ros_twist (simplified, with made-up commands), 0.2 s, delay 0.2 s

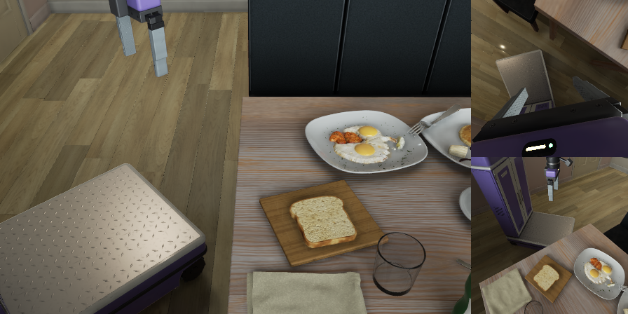R 230 -311 194, 0 0 -100, 0 -100 0, 110. Camera -160 -1073 606, 49 61 -63, 76 -64 -3

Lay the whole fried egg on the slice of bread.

twist: {linear: {x: 0.023, y: -0.027, z: -0.010}, angular: {x: -0.04, y: -0.04, z: -0.09}}
gripper: {position: 0.070}
